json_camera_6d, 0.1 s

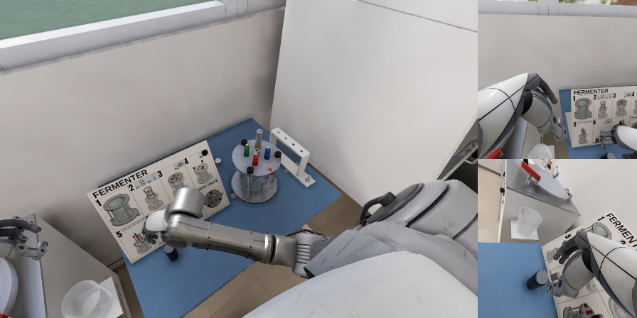R -241 260 737, 0 67 74, -100 -7 6, 50, tips 13 17 134, 25 84 135, 7 84 135, -11 44 71. L -439 174 508, 39 24 89, 72 52 -46, 18, tips 16 -27 122, 18 -75 123, 7 -47 80, -11 -43 71. Base. Head -34 48. Camera 1618, 0 -67 -74
{"right": {"position": [-0.241, 0.260, 0.737], "rotation": [-0.094, 0.739, -0.667, -0.996, -0.070, 0.063], "gripper": 0.050, "thumb": [0.013, 0.017, 0.134], "index": [0.025, 0.084, 0.135], "middle": [0.007, 0.084, 0.135], "ring": [-0.011, 0.044, 0.071]}, "left": {"position": [-0.439, 0.174, 0.508], "rotation": [0.576, -0.817, -0.031, 0.716, 0.523, -0.462], "gripper": 0.018, "thumb": [0.016, -0.027, 0.122], "index": [0.018, -0.075, 0.123], "middle": [0.007, -0.047, 0.080], "ring": [-0.011, -0.043, 0.071]}, "base": [0.000, 0.000, 0.000], "head": [-0.592, 0.838]}

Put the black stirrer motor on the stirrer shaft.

{"right": {"position": [-0.236, 0.277, 0.747], "rotation": [-0.086, 0.739, -0.668, -0.996, -0.068, 0.052], "gripper": 0.051, "thumb": [0.013, 0.018, 0.134], "index": [0.025, 0.084, 0.135], "middle": [0.007, 0.084, 0.135], "ring": [-0.011, 0.044, 0.071]}, "left": {"position": [-0.439, 0.174, 0.508], "rotation": [0.576, -0.817, -0.031, 0.716, 0.523, -0.462], "gripper": 0.017, "thumb": [0.016, -0.027, 0.122], "index": [0.018, -0.075, 0.123], "middle": [0.007, -0.047, 0.080], "ring": [-0.011, -0.044, 0.071]}, "base": [0.000, 0.000, 0.000], "head": [-0.591, 0.838]}
